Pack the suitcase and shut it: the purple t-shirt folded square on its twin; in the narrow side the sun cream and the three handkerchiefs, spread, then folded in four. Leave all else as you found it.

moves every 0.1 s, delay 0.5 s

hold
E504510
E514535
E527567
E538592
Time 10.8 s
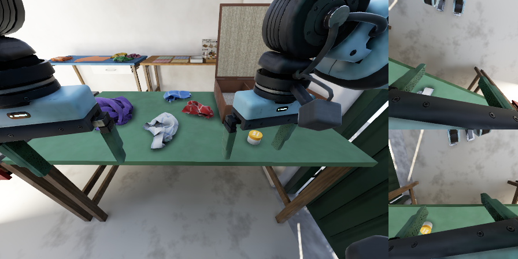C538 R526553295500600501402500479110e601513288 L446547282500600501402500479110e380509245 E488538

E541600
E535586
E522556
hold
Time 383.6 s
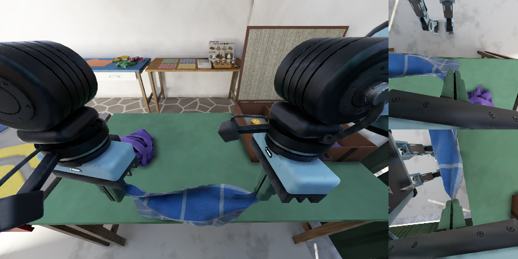C541 R528567273500599490499510599002e605517279 L457567273500600492401501516002e381504268 E500541

R500511499 L500510498500483501500
R500511499499500500500 L500510499500483502500
R500511498 L500511499500483502500
R501511499 L500511499500483501500e505496499
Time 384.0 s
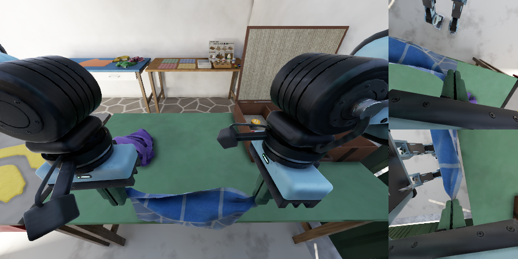C541 R528570273500599489499511599002e605518279 L457570272500600491401499489002e382505268 E500541

R501511499 L500511498500482501500
R500511498 L501511498500482502500
R500512499 L501512499500483502500e503504506
R501511500499500500500 L500511500500483501500e500511507
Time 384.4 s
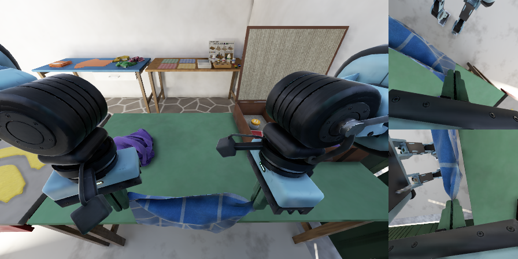C541 R528575272500599488499512599002e605521280 L457575272500600491407497463002e383505269 E500541

R501511499 L500511499500482501500e500508506
R500510499 L500510499500482502500
R500510499 L501510499500483502500
R501509499 L501509499500483502500
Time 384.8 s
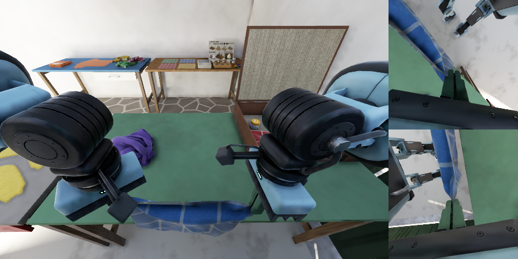C541 R528580271500599488499512599002e605523281 L457580271500600491421495439002e384503269 E500541

R501508500499500500500 L500508500501483501500
R500507500 L500507500501482501500
R500506500 L500506499500482502500
R500505500 L500505500500484502500
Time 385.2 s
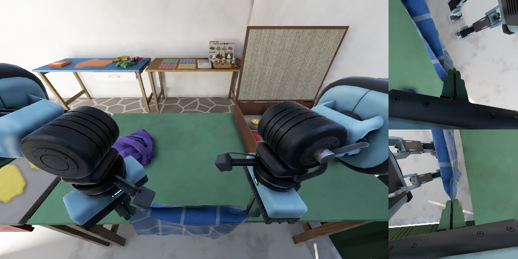C541 R528585271500599487499513599002e605526282 L457585271500600491440493420002e385506272 E500541

L500503500500490501500
R500501500
hold
hold
